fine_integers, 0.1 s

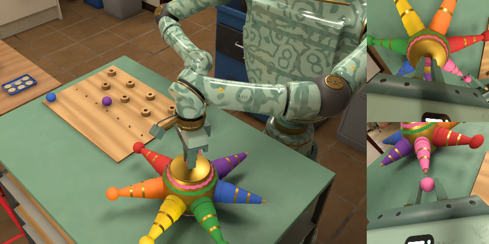R 394 -122 921, 65 53 -54, 63 -78 0, 31. L 574 23 1013, 1 0 -100, -47 -89 0, 16. Base. Camera 1050 468 1700, -54 -53 -65, -69 72 -2
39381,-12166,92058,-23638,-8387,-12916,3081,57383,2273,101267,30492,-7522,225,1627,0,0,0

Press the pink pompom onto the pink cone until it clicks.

39621,-11928,92108,-23613,-8410,-12916,2085,57329,2299,100924,30471,-7561,164,0,-3,-4,-2
